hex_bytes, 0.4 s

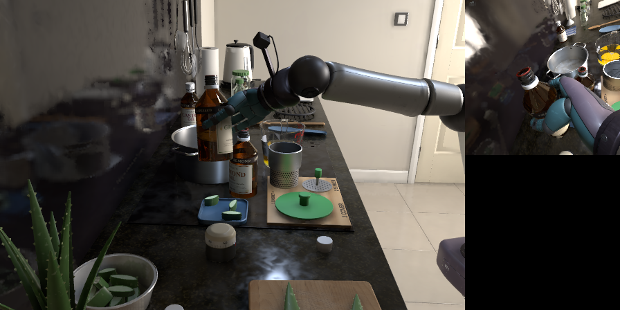R -52 277 895, -86 49 -16, -7 20 98, 58, tips 16 9 124, 21 81 125, 4 83 126, -12 85 122, -28 81 109. Base. Camera 520, 0 37 93, 100 0 0

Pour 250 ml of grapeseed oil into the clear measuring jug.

6555EBBBF7828246568D2800800800800800800800800800800800800800800800800800800
